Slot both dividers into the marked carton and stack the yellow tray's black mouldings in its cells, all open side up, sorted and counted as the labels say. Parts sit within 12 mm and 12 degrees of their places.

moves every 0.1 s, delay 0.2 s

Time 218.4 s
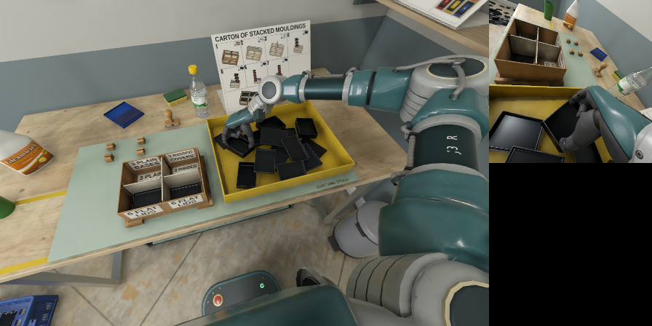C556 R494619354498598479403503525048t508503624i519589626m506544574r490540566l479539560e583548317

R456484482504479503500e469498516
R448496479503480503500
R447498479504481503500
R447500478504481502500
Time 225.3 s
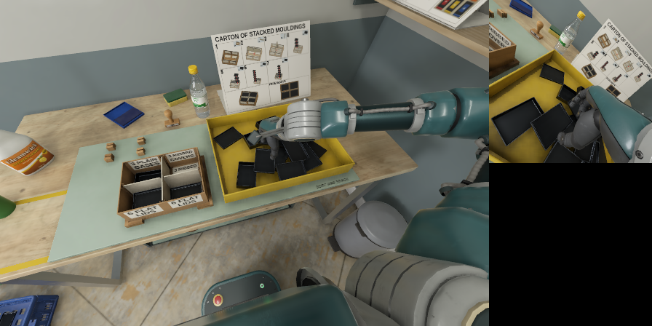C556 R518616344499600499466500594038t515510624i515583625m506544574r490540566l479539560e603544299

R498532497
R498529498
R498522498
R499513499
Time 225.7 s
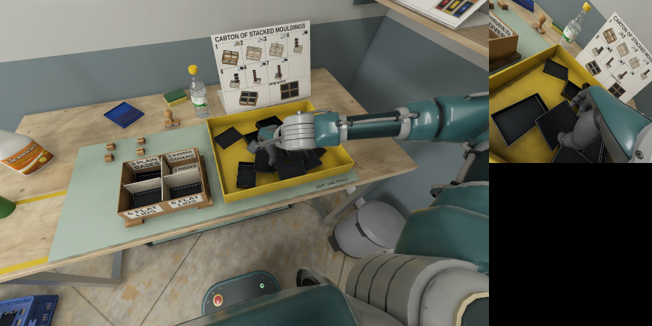C556 R518628343500600499466501594038t515510624i515583625m506544574r490540566l479539560e601549302

R499506498
hold
hold
Rt501500500
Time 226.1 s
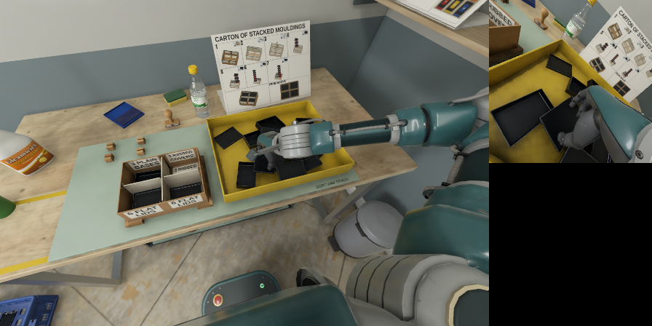C556 R518631343500600499466501594038t515510624i515583625m506544574r490540566l479539560e601550303

Ri500501500
hold
hold
R500501499
R500502499
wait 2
Rt501497500i500503500
Rt500491501i499502501
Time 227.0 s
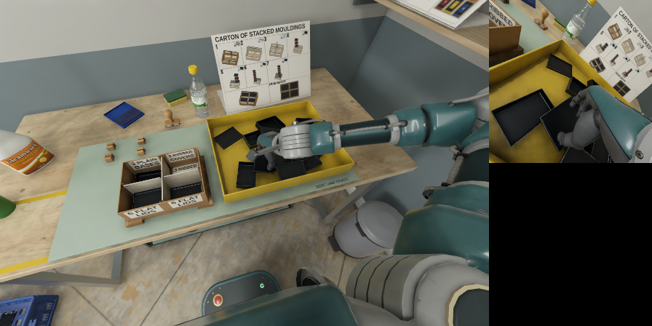C555 R518631343499600499466500594039t515510624i515584625m506544574r490540566l479539560e601550303

Ri499508500
R499502499500500500500t499492500i499508499
Rt498490499i499508499e501498500
Rt497488498i499508499
Rt497488498i499508499
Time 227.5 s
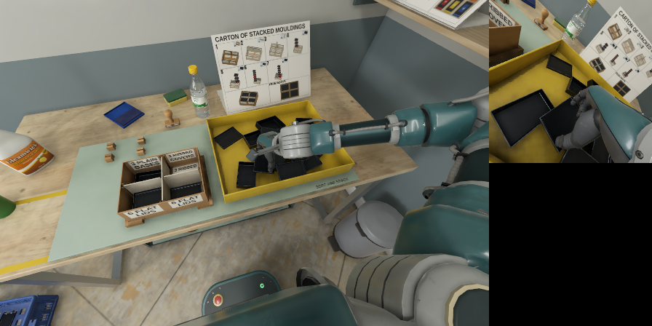C556 R518631343499600499466500594051t515502625i514591625m506544574r490540566l479539560e601550303

Rt497485496
hold
hold
R500501499500500500500t500499500i500503500
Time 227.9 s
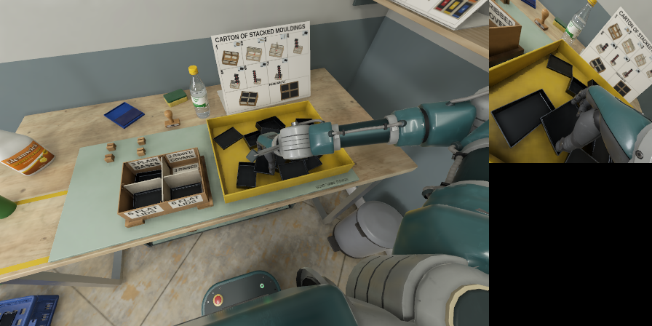C556 R518631343499600499466500594057t511496624i513591625m506544574r490540566l479539560e600550303

Ri499504500
Rt501499500i499507499
Rt501496499i499508498
R500501499i500508498
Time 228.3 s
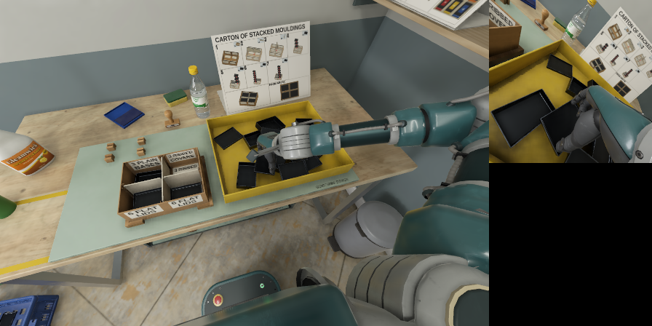C555 R518631343499600499466500594056t512498625i513593626m506544574r490540566l479539560e600550303

Rt501496499i500508499
Rt502495499i501508499
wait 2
R497499499
R496497500
R495493500
R497488499
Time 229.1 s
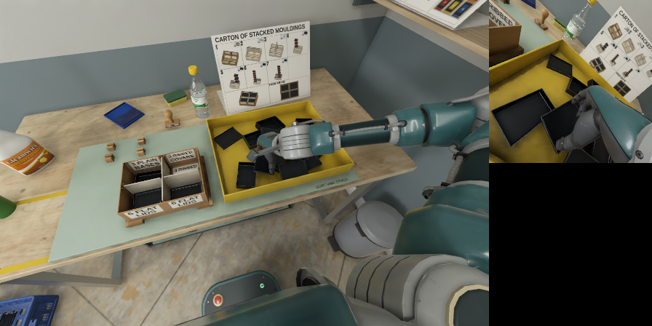C556 R517631343499600499466501594055t513499625i514594626m506544574r490540566l479539560e600550303

R499485498
R500485499
R500490499
hold
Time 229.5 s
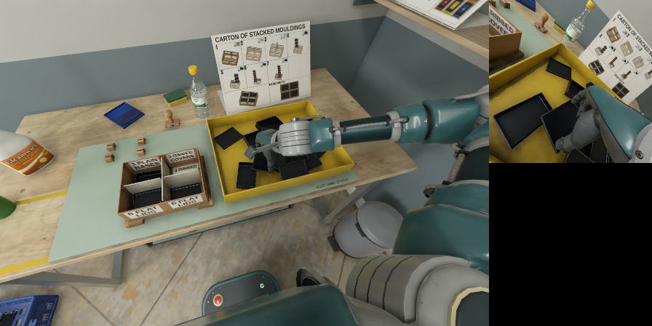C556 R517627343499600499466500594055t513499625i514594626m506544574r490540566l479539560e601548302

hold
R499500499
hold
hold
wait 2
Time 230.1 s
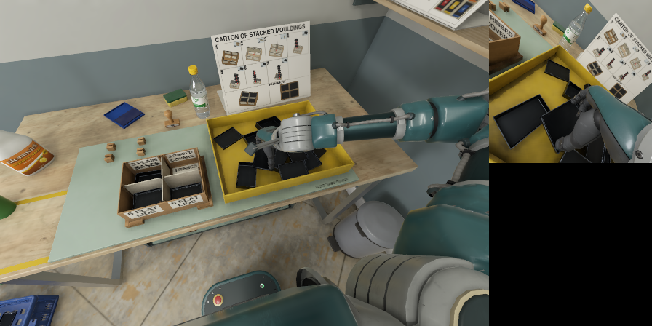C556 R517625343499600499466500594055t513499625i514594626m506544574r490540566l479539560e601548302

hold
hold
R498499499
hold
hold
R500500499
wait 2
R498478498500488500500
R495459497500476499500e513481482
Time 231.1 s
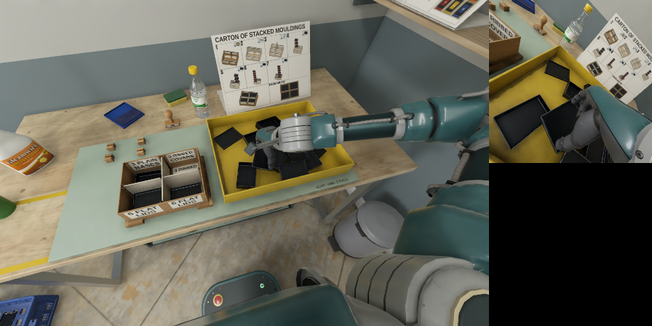C556 R517625343499600499466500594055t513499625i514594626m506544574r490540566l479539560e601548302

R482455493501469500500
R467470487500468500500
R454486484500468500500
R448495482500469499500
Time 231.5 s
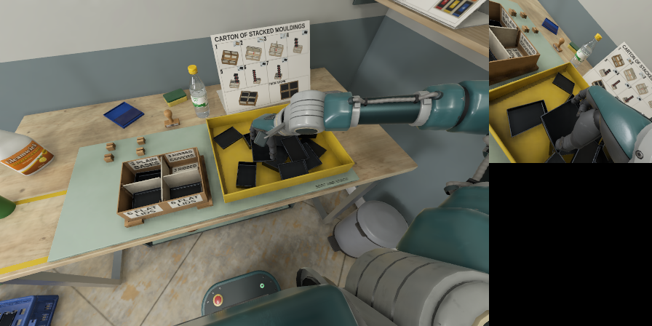C555 R510610341499600500434500575055t513499625i514594626m506544574r490540566l479539560e602541300

R446500479500471500500e464486530
R446500479500471500500
R447500478500471500500
R447500479500471500500
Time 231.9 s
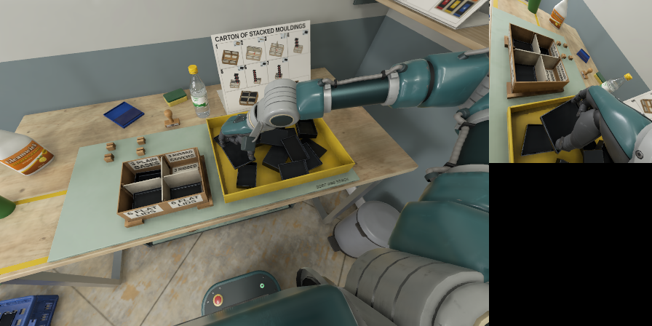C556 R487609333500600500407500536055t513499625i514594626m506544574r490540566l479539560e588535311

R447500479500471501500
R446500479500471501500
R446500478500471500500
R446500479500471500500e447517519
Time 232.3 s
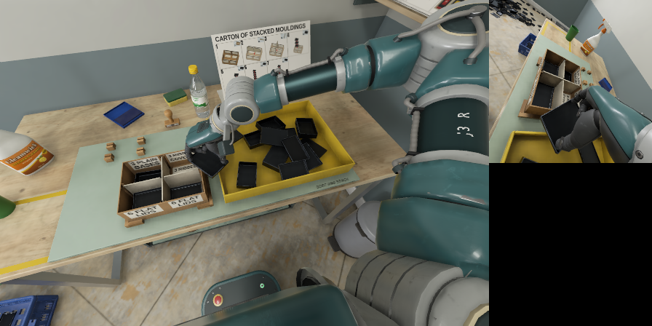C556 R468609326500600500400500502055t513499625i514594626m506544574r490540566l479539560e569535322

R447500479500471500500e446519515
R447500479500471500500e444522511
R448500478500471500500e442525507
R449501479500472500500e439525502
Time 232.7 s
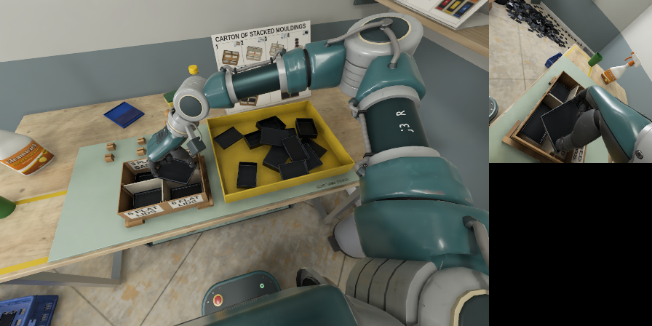C556 R445609317501600500409500458055t513499625i514594626m506544574r490540566l479539560e546541328

R455507482500474501500e441527498
R463513485500477501500e450525495
R478510491500485501500
hold
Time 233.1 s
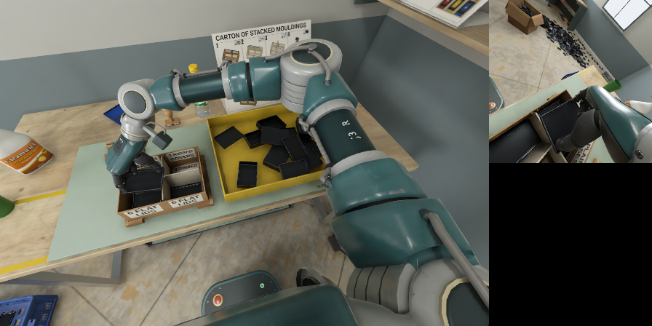C556 R428613311500600500429500429055t513499625i514594626m506544574r490540566l479539560e524552328

R500500499
hold
hold
hold
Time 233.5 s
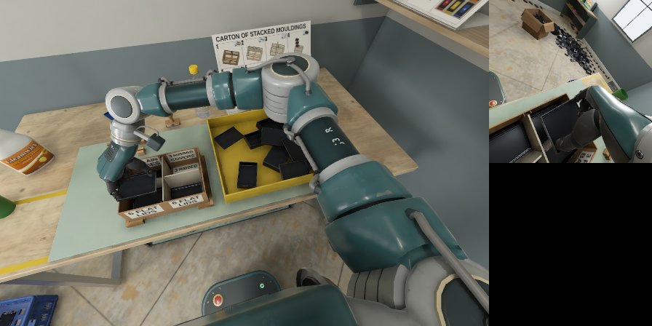C556 R427613311500600500431499427055t513499625i514594626m506544574r490540566l479539560e521553328

R502503495
R505507491
R506511491
R504515494500499500500
R501521497
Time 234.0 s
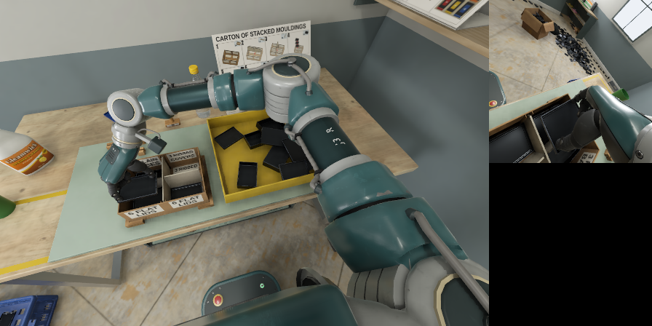C556 R428615309500600500431500428055t513499625i514594626m506544574r490540566l479539560e522554328

R500525498
R500525498
R500521499e497509499
R499516499e497505499
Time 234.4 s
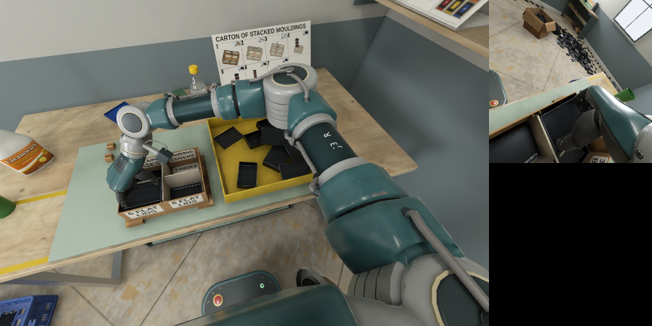C556 R429625308500600500432499427055t513499625i514594626m506544574r490540566l479539560e522560327

R499510499e498504499
Re499504499
R500501499
hold
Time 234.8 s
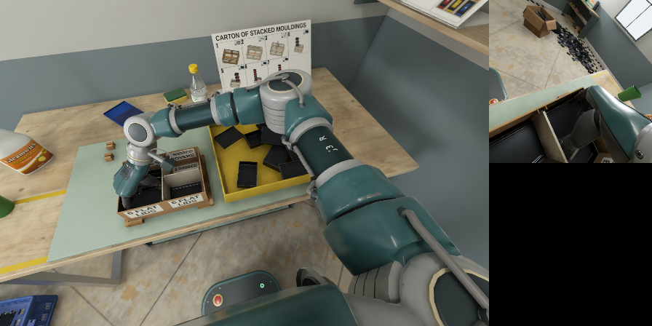C556 R429629308500600500432499427055t513499625i514594626m506544574r490540566l479539560e521562327

R500500499
hold
R500500499
R500501499
R500502499
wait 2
Rt502502500i502496500
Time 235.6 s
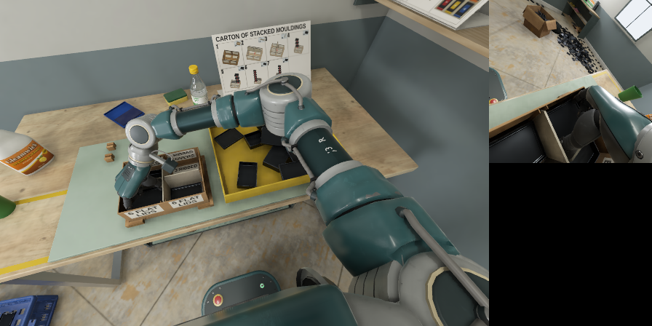C556 R429630308499600500432499427055t514499625i514594625m506544574r490540566l479539560e521562327

R500501499t502508500i502491500
Rt501509500i501489500
R500500499t500510500i500488500
R500501499t500509500i500495500
Rt500502500i500495500
Rt500502500
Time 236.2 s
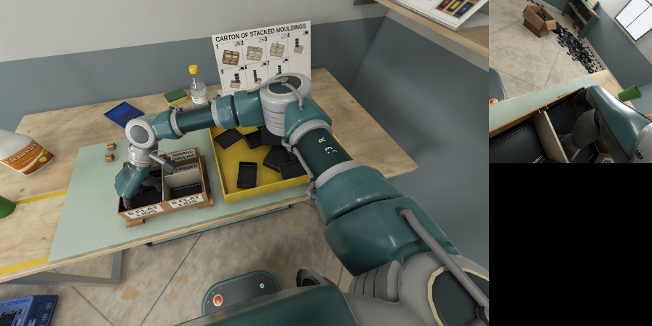C556 R429629308499600500432499427040t514509625i515583625m506544574r490540566l479539560e521562327

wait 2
Rt501502500
Rt501503500
hold
Rt501505500i501492500r500500499l500500499
Rt501518497i502480497m500500497r500500497l501500497
R500501499t502527495i503471494
Rt501520496i502484497m500500497r500500497
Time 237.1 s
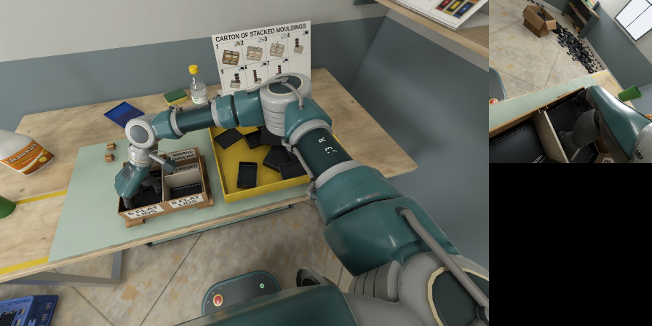C556 R429629308499600500432499427028t515516625i515575625m506544574r490540565l479539559e521562327

R500496499t499491502i499513503m500500502r500500502l500500502
R499488499t499479503i498524504r500500502l500500502
R499475499501503500500t499481503
R500462499500508500500i499508500m500500501r500500501l500500501
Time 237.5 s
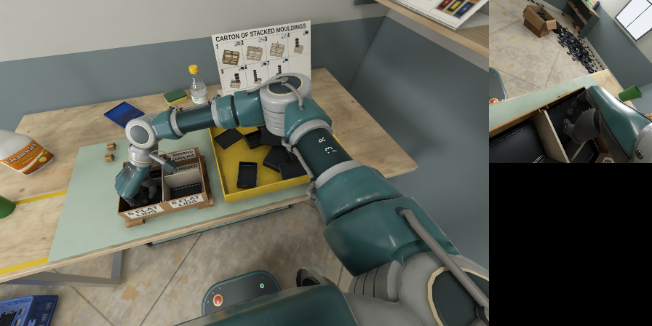C556 R429628308499600500432499427021t515522624i516572625m506544573r490540565l479539559e521561327

R506457501500516500500
R517463505500526500500t500499500e532457504
R532476510501534500500e543450501
R545488515500536500500e552452497
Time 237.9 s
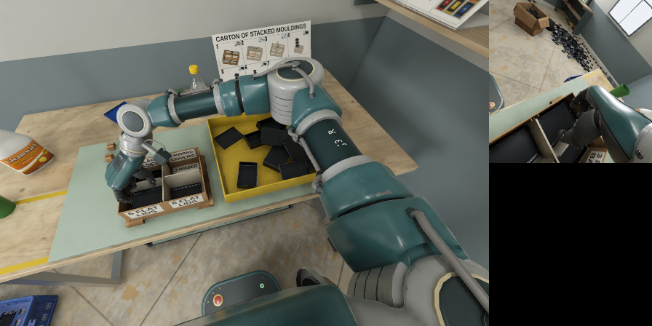C556 R431614308500600500421500438034t515514625i515580625m506544574r490540566l479539560e529549329

R553496517500536500500
R555499518500537500500
R555500516499537500500e553477486
R553499515499537501500e557498487
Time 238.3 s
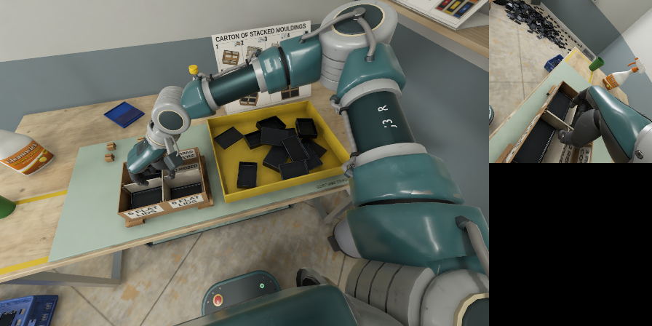C556 R451610316500600501400500490034t515514625i515580625m506544574r490540566l479539560e549530326

R554499517500537501500
R554498518500537500500
R554499518500537499500
R553500518500537499500e546511479
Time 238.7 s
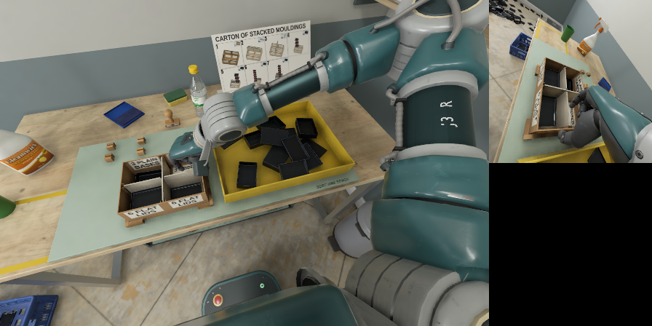C556 R473610322498600499408499540034t515514625i515580625m506544574r490540566l479539560e572531320

R553501517500537499500e541511478
R553503517500537499500e534511479
R544511514500533499500
R529525509500527499500
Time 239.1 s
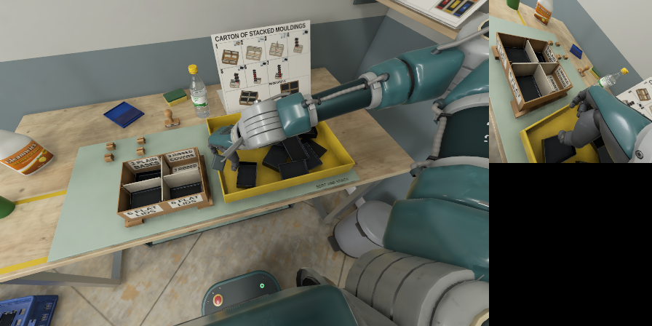C556 R492609328498600499434499575034t515514625i515580625m506544574r490540566l479539560e589536311

R513528504500518499500
R504517502500509499500
hold
hold
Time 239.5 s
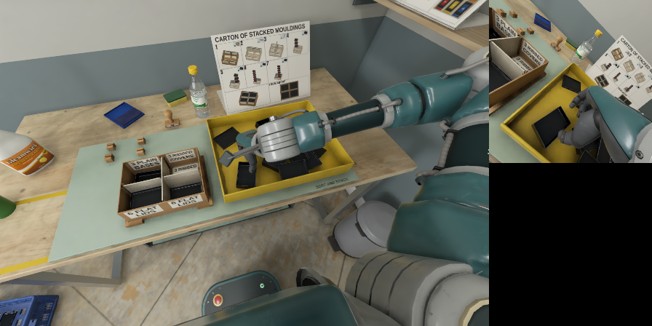C556 R503619331498600499463500593034t515514625i515580625m506544574r490540566l479539560e591543311

hold
R499511498501500499500
R498522497e494509506
R498528496500501499500
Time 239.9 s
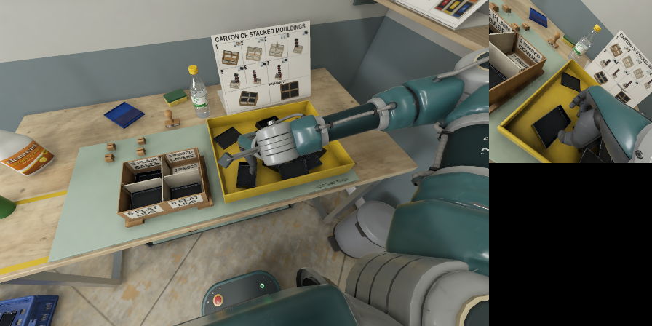C555 R503620332499600500463500593034t515514625i515580625m506544574r490540566l479539560e590544312

R499526498500501499500
R500525498
R500524498
R499518498
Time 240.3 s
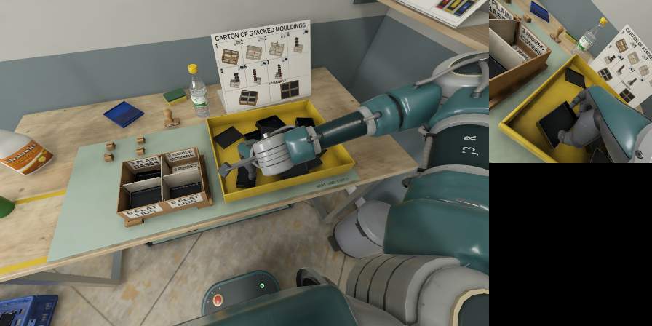C556 R503630331500600500464500593034t515514625i515580625m506544574r490540566l479539560e587548314

R499511499
hold
hold
hold
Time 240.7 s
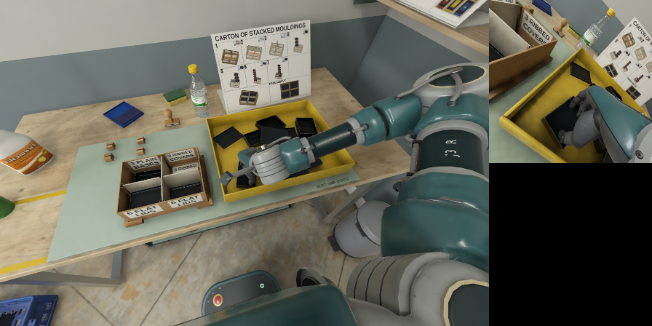C556 R503635331500600500464500593034t515514625i515580625m506544574r490540566l479539560e586552315

Rt498486500i504511500
Ri504510500
Ri504509500
Rt499494499i504505500
Rt498491498i505506500
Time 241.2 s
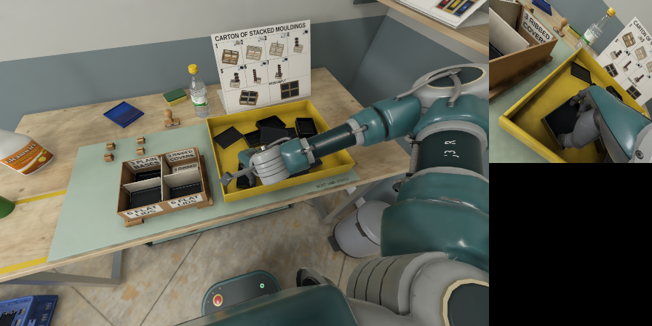C556 R503635331500600500464500593048t514503625i518588626m506544574r490540566l479539560e586552315

Rt498489498i505508500
Rt498487498i505510499
Rt496486497i502511498
Rt495486497i499511498
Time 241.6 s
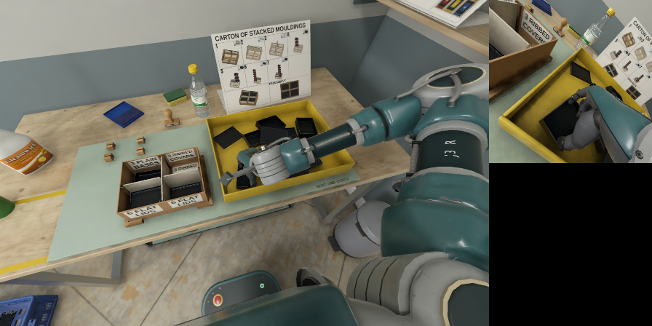C556 R503635331500600500464500593048t513503625i523588627m506544574r490540566l479539560e586552315

Rt495486497i496511498
hold
hold
hold
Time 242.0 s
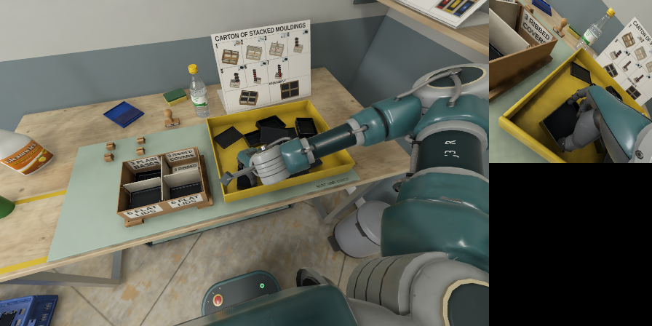C556 R503635331500600500464500593049t510502625i521587626m506544574r490540566l479539560e586552315

R499492499e502493499
R499482499501498500500e504485497
R499465499501491500500e516478488
R499452498500482499500e527480478
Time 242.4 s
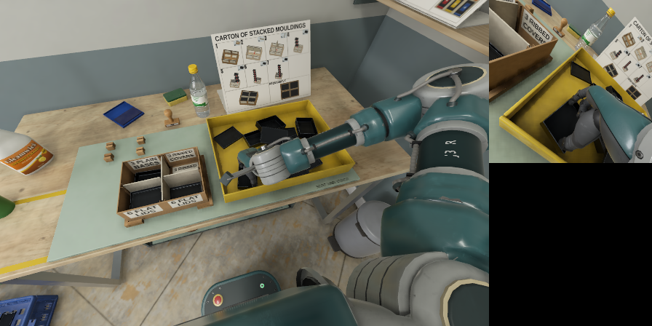C556 R503632331500600500464500593049t509502625i519587626m506544574r490540566l479539560e586549315

R496446499499474499500
R489448499499468499500
R472463499500465499500
R455479498500464499500
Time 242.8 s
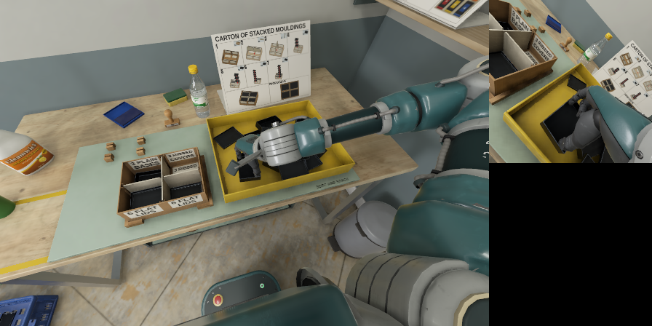C555 R501613331501600500436500576049t509502625i519587626m506544574r490540566l479539560e595540307

R444493497499465499500
R441498497499466500500e450483528
R440501495499466500500e446491528
R440501496500467500500e445502526
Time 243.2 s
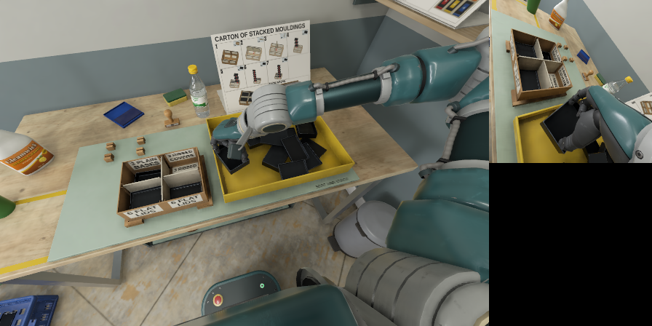C556 R484607330501600500410501543049t509502625i519587626m506544574r490540566l479539560e580532316

R440502495500467500500e445518525
R440501496500467500500e445527522
R439501495499466500500e441535519
R439501495499466500500e437534513
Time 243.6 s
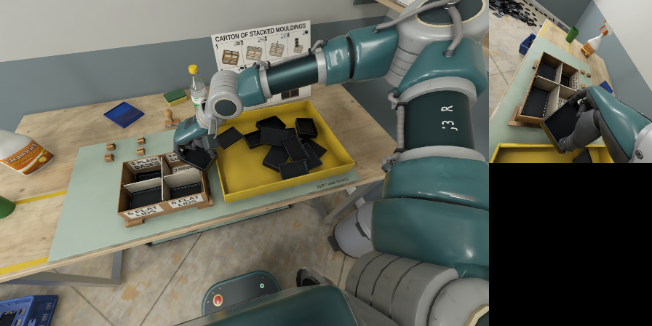C556 R461608330501600500400501498049t509502625i519587626m506544574r490540566l479539560e558536326

R440501494500466501500e432533507
R441501495500467501500e429529499
R448507495500469500500
R457513496500473500500
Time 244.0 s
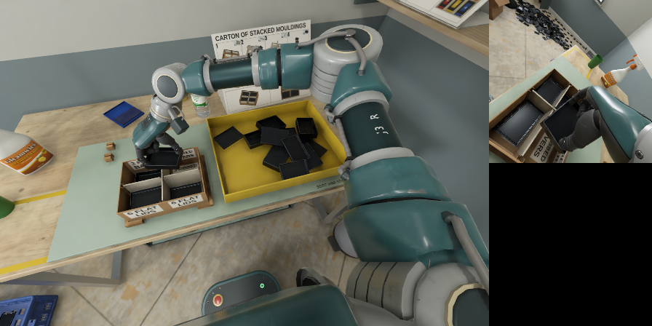C556 R437608328501600500412501453049t508502625i519587626m506544574r490540566l479539560e531548329

R475511497500483500500
hold
hold
R502499500501500501500
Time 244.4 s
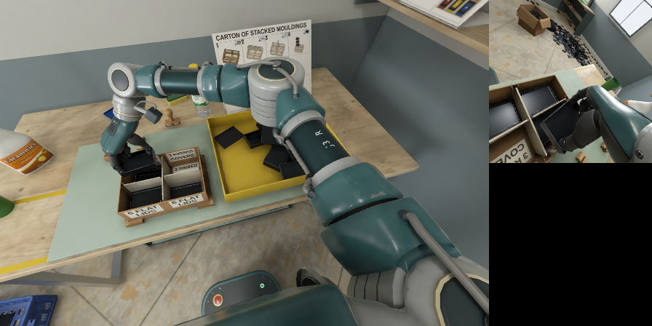C556 R423611328501600499431500428049t508502625i519587626m506544574r490540566l479539560e513555325

hold
hold
R499505498500507500500
R500511497500512500500
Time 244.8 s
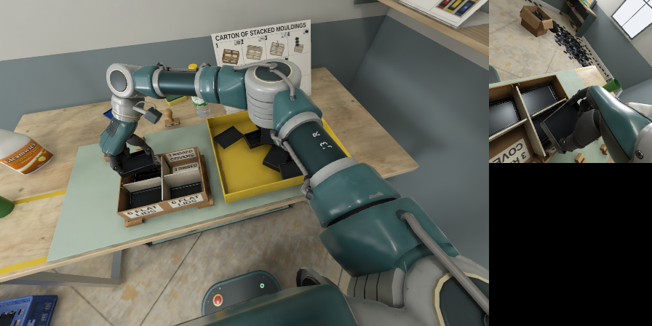C556 R423611328500600500431500427049t508502625i519587626m506544574r490540566l479539560e513555325

R500516497500511500500
R500518498501506500500e503506500
R500522498e500509499
R500525499500501500500e498514498
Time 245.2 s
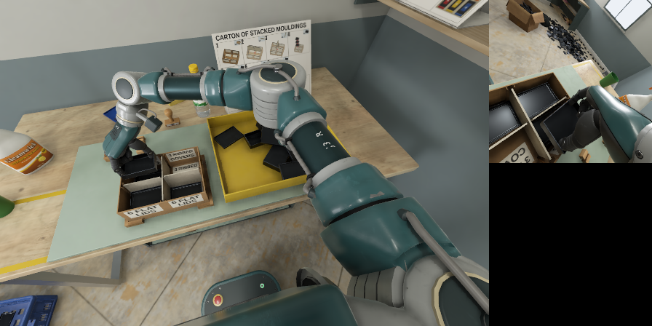C556 R422616327501600500423500437049t508501625i519587626m506544574r490540566l479539560e516557326

R500528499e495517498
R500524499
R500518498
R499510498
